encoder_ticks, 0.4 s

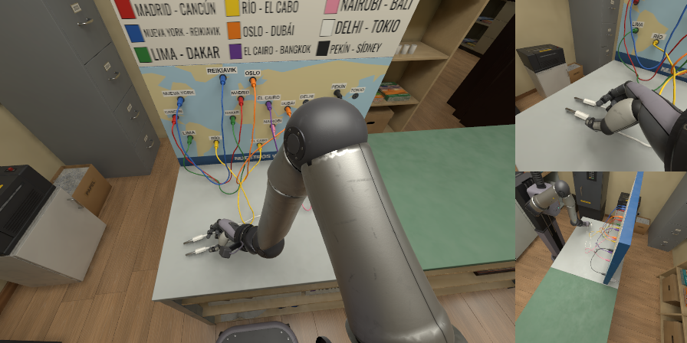R joints 128 -10 20 130 -30 51 47, 365 100 52, -17 68 -72, 97 24 0, 16, tips 13 20 104, 13 59 106, 6 37 62, -9 34 55. Torso joints 789. Base. Head -6 49. Camera 128 -9 609, 66 -7 -75, -10 -99 0
3504,1937,2270,3527,1704,2634,2584,16,13,20,104,13,59,106,6,37,62,-9,34,55,789,0,0,2048,1983,2602

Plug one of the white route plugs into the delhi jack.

3431,1924,2313,3467,1774,2612,2501,15,13,20,104,13,59,106,6,36,62,-9,34,55,789,0,0,2048,1983,2602
